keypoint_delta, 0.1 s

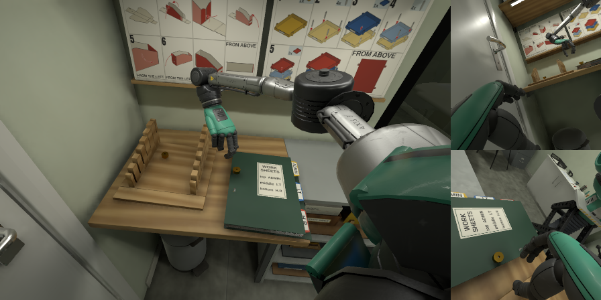R 17 406 489, -1 100 -1, 52 0 -85, 38, tips 15 20 125, 24 73 125, 6 74 125, -10 40 66, -21 39 59. L -270 573 -64, 27 59 76, 18 75 -64, 96, tips 15 12 123, 21 -106 124, 4 -106 125, -13 -107 122, -28 -104 102. Base. Head -38 36. Camera 1353, 3 64 76, 100 -5 0

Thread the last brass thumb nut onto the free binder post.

R477481507482500493518501512t500500500i500500500m500500500r500500500l500500500 L500500500 B500500500 E500500
